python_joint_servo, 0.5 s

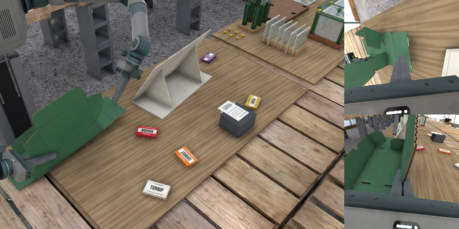R joints 48 34 -46 69 -61 73 -81, 681 -126 71, -2 92 -38, 100 2 0, 3. L joints 87 58 -104 96 125 -52 21, 602 244 89, 1 -65 -76, -1 76 -65, 0. Torso joints 756. Base. Camera 1599 -425 1083, -51 53 -68, 71 71 2
right.servo_j([0.840, 0.598, -0.805, 1.205, -1.068, 1.267, -1.406])
right.gripper.move(0.003)
left.servo_j([1.510, 1.011, -1.811, 1.673, 2.185, -0.911, 0.362])
left.gripper.move(0.000)
torso.move(0.756)
base.move(0.000, 0.000, 0.000)

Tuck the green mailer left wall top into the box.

right.servo_j([0.831, 0.598, -0.800, 1.202, -1.064, 1.262, -1.412])
right.gripper.move(0.000)
left.servo_j([1.579, 1.010, -1.899, 1.725, 2.011, -0.934, 0.504])
